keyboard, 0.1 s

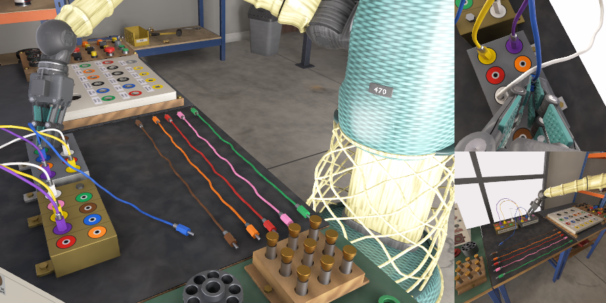R -411 444 801, -9 85 -52, -98 2 21, 8. Base. Camera 531, 0 51 86, 100 0 0

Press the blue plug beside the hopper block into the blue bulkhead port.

> a1 f1 x8
